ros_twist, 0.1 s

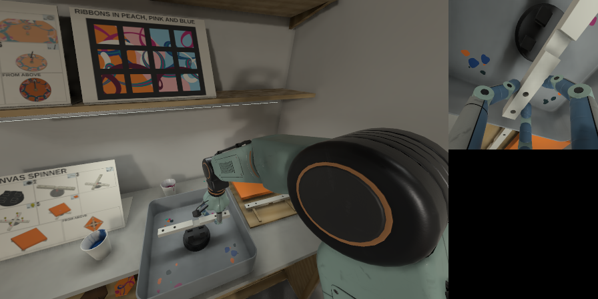R 456 87 102, 8 2 -100, 100 0 8, 40, tips 0 -14 148, 28 22 148, -28 22 147. Base. Camera 69 181 613, 84 -28 -47, -32 -95 0

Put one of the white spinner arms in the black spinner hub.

twist: {linear: {x: -0.002, y: 0.007, z: -0.089}, angular: {x: 0.00, y: 0.00, z: 0.00}}
gripper: {position: 0.025}
thumb: {thumb_x: 0.000, thumb_y: 0.000, thumb_z: 0.000}
index: {index_x: 0.000, index_y: 0.000, index_z: 0.000}
middle: {middle_x: 0.000, middle_y: 0.000, middle_z: 0.000}
cmd_vel: {linear: {x: 0.000, y: 0.000}, angular: {z: 0.00}}
